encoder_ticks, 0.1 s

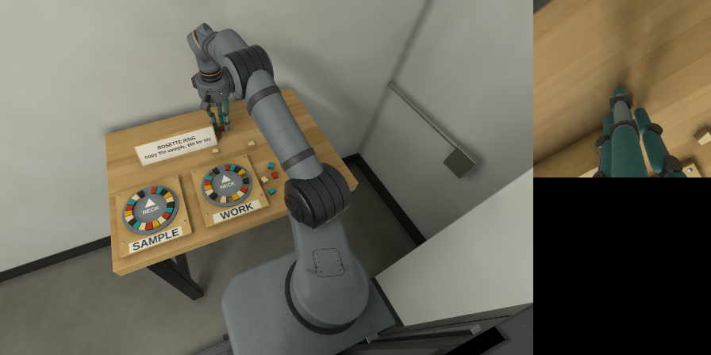R joints 17 -27 57 52 -24 84 -25, 693 45 23, -1 0 -100, 19 -98 0, 29. Torso joints 680. Base. Head -22 56. Camera 6 142 682, 52 -21 -83, -37 -93 0
2238,1738,2701,2639,1772,3005,1764,29,680,0,0,2048,1803,2683

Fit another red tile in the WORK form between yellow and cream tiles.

2238,1738,2701,2640,1772,3005,1764,13,680,0,0,2048,1804,2681
